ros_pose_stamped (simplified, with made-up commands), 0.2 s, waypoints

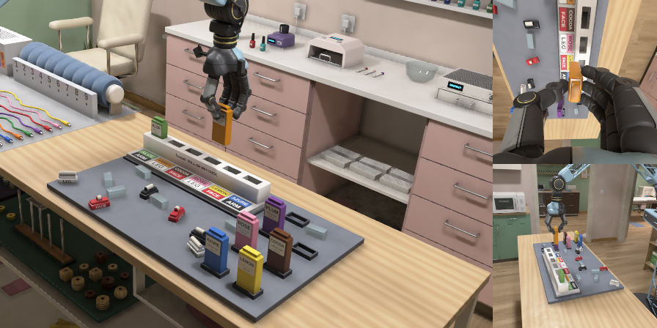R 809 205 1114, 4 2 -100, 92 38 5, 19, tips 0 -22 175, 30 19 177, 0 20 178, -30 19 178. Camera 172 -1129 1692, 43 79 -44, 89 -44 8
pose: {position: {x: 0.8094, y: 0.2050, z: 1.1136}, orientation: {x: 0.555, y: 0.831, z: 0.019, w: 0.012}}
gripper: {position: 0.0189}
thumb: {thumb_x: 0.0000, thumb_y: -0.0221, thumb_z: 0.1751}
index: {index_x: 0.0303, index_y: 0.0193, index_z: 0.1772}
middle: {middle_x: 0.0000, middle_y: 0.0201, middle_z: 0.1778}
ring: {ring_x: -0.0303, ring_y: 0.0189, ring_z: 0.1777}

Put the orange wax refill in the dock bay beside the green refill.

pose: {position: {x: 0.7854, y: 0.3070, z: 1.0982}, orientation: {x: 0.555, y: 0.832, z: 0.012, w: 0.011}}
gripper: {position: 0.0042}
thumb: {thumb_x: 0.0000, thumb_y: -0.0095, thumb_z: 0.1705}
index: {index_x: 0.0303, index_y: 0.0143, index_z: 0.1755}
middle: {middle_x: 0.0000, middle_y: 0.0125, middle_z: 0.1751}
ring: {ring_x: -0.0303, ring_y: 0.0129, ring_z: 0.1749}
